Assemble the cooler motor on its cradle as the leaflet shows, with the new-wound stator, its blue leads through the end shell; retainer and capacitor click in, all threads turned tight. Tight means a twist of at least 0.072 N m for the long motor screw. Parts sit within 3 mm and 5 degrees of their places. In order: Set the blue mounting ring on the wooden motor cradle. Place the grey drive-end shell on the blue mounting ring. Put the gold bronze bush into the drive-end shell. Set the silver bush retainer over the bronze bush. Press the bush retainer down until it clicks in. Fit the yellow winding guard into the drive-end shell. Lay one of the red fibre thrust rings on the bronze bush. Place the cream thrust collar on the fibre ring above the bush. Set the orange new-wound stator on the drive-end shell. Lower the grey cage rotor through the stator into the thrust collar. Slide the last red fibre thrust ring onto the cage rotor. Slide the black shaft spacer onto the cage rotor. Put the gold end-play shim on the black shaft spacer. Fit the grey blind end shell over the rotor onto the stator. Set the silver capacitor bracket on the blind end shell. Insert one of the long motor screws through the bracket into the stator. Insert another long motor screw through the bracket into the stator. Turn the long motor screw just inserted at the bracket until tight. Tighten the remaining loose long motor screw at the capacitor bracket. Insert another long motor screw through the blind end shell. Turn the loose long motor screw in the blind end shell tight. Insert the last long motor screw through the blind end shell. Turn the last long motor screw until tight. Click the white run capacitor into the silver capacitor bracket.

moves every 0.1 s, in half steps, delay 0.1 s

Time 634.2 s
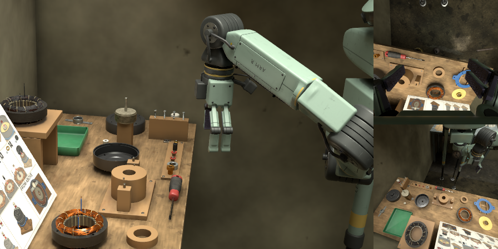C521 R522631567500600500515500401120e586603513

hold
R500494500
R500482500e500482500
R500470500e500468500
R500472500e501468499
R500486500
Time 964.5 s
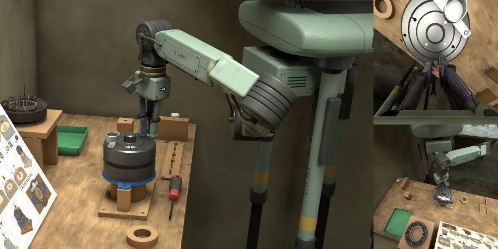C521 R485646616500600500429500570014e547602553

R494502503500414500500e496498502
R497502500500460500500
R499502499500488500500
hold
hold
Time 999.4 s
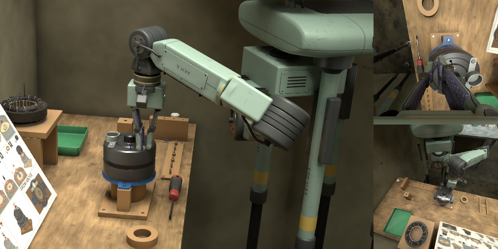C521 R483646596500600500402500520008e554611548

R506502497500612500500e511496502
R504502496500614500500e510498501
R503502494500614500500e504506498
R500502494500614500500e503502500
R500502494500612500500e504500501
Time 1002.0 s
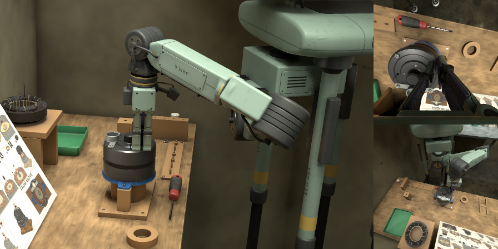C521 R480646594500600500512500401008e554611549

hold
R500502500500474500500
R501502499500428500500e526458519
R503502494500394500500e532456521
R502502491500382500500e520480510
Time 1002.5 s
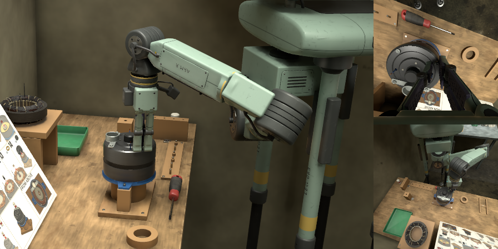C521 R481646595500600500534500406014e556607550

R503500494500382500500e513492504
R506500497500382500500e511496502
R508502497500382500500e508502500
R507502498500382500500e506508497
R506502500500382500500e503506497
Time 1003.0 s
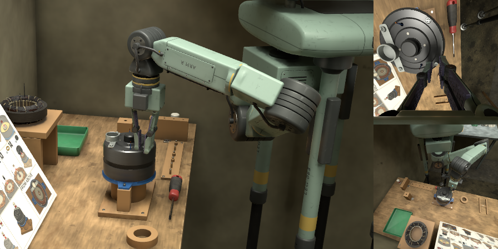C521 R482646593500600500599500488014e560603552

R504502501500384500500e504504498
R504502504500386500500e503500500
R503502506500382500500e503500500
R503502506500382500500e500500500
R503502506500384500500e499502499
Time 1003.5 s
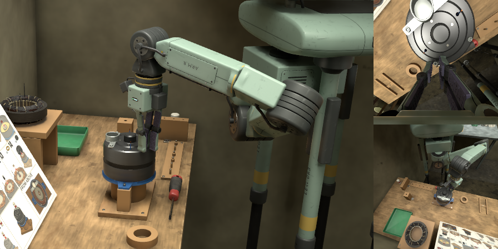C521 R483646594500600500557500582014e561604552

R500502506500384500500e500496503
R497502506500384500500e499492504
R497502506500382500500e491504498
R497502506500384500500e494498500
R496502504500384500500e496492504
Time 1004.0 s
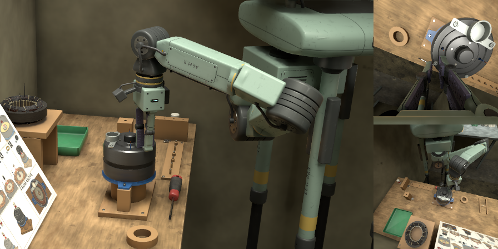C521 R484646596500600500453500588014e561604552

R493500505500384500500e494494503
R493500502500382500500e490502499
R493502499500382500500e490502499
R494502500500408500500e493500499
R497502500500456500500
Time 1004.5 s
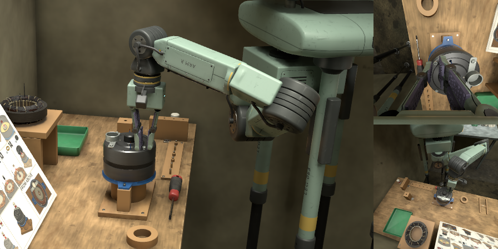C521 R482646596500600500400500500014e559603552

hold
hold
R500502500500500500493
hold
hold
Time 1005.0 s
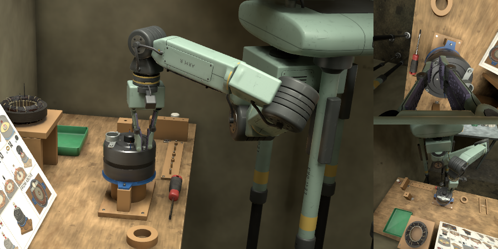C521 R482646596500600500402500480013e559602552

hold
hold
hold
R500500500500508500497
R503500500500548500500
R504500501500588500500
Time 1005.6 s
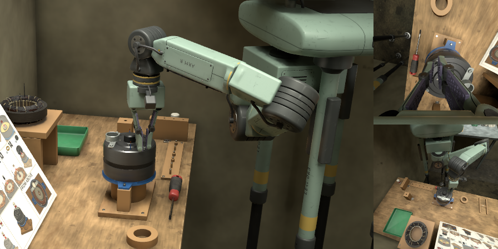C521 R482646596500600500402500482008e559603552

R506500500500608500500e479544481
R506500497500610500500e494522492
R506500497500612500500e498512496
R504500496500610500500e506502500
R503500494500610500500e507498501
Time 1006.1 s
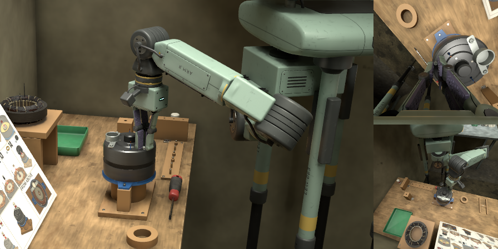C521 R483646596500600500428500569008e556611548

R501498496500614500500e506496503
R500498494500612500500e509494502
R500498494500612500500e503496503
R497498494499612501500e499504499
R496498496500612500500e494506497
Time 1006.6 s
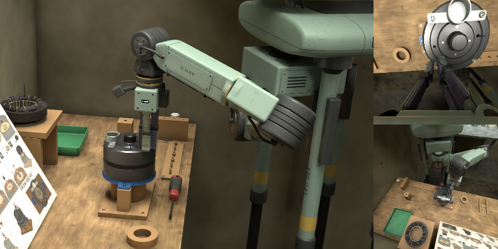C521 R484646594500600500524500597008e557611549

R496498496500610500500e497500500
R494498497500612500500e503490503
R493498499500614500500e499492501
R493498499500614500500e493500499
R493498502501612501500e490504499
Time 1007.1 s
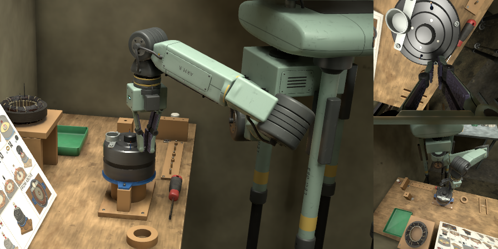C521 R483646593501600500596499528008e557611549

R493498502501612501500e494500500
R494498503500612500500e494496500
R495496506500612500500e490500499
R495496506500612500500e490502499
R497496506501614501500e496498502
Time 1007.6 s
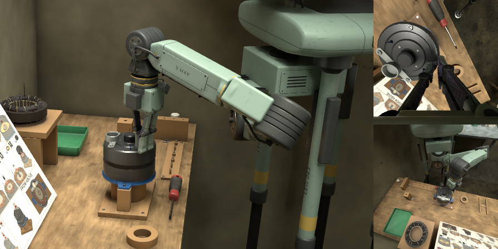C521 R481646593500600500573499432008e555611548

R499496507501610501500e499496501
R499496507500604500500e491504498
R500496506500566500500
hold
hold
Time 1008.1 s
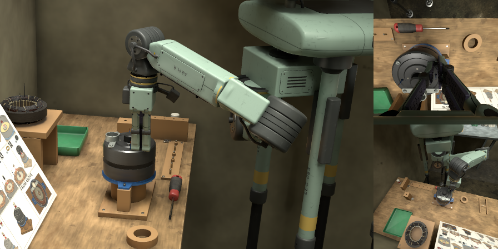C521 R480646595500600500490500400008e553612548

hold
R500496500500500500506
hold
hold
hold
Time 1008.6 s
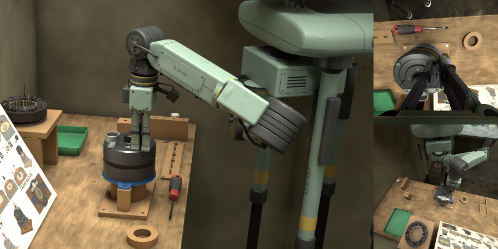C521 R480646595500600500488500401014e552613548

R500502500501474499500e513482507
R501502496501430499500
R503500494500398500500
R503500494499390501500e531460520
R503500494500388500500e517480511
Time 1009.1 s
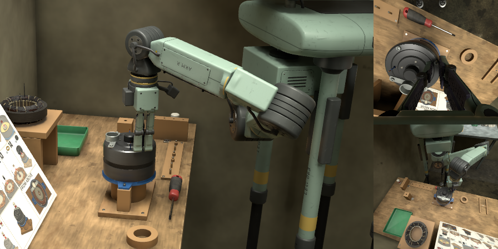C521 R481646594500600500542500409014e557606551

R504500496500390500500e512492505
R504500496500390500500e508502500
R506500497500390500500e504508496
R507500498500390500500e504508496
R507500501500388500500e508502500
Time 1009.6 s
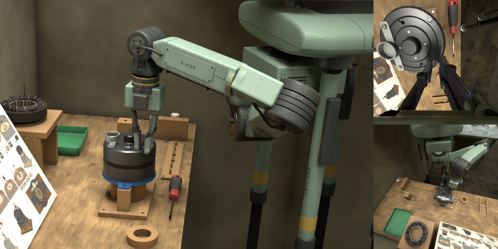C521 R482646593500600500600500490014e560603552

R506500503500388500500e504504498
R506500503500390500500e503502500
R504502504500388500500e504498501
R504500504500388500500e501498501
R503500506500388500500e497506497
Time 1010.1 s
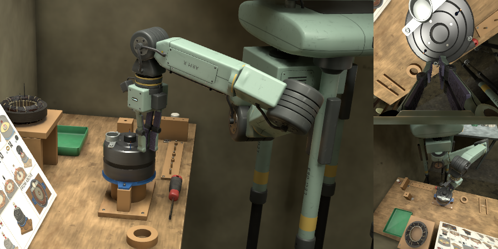C521 R483646594500600500558500581014e561604552

R500500506500390500500e499502499
R500500506500390500500e502492504
R499500507500386500500e499494501
R499502507500388500500e493500499
R496502504500390500500e493502499
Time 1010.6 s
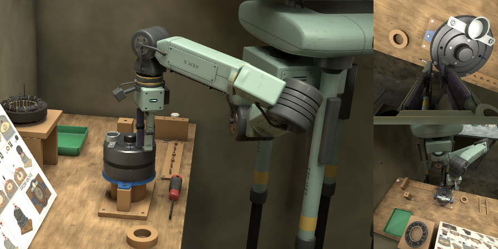C521 R484646596500600500459500591014e561603552

R494502503500390500500e490506496
R494502503500388500500e493500499
R494502503500386500500e497492503
R494502500500388500500e496496502
R494502500500412500500e494504497
